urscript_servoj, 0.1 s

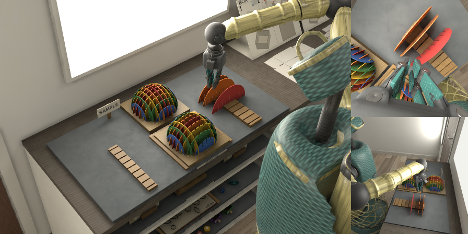R joints 124 39 66 114 113 80 -52, 648 -104 913, -1 0 -100, -88 -48 1, 10. Torso joints 451. Base. Camera -450 907 2063, 59 -44 -67, -60 -80 0
servoj([2.1564, 0.6854, 1.1527, 1.9826, 1.9792, 1.3893, -0.9043])
rq_move(232)
set_torso([0.451])
set_base([0.000, 0.000, 0.0000])

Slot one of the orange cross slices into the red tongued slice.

servoj([2.1817, 0.7268, 1.1044, 1.9617, 1.9820, 1.3872, -0.7256])
set_base([0.000, 0.000, 0.0001])
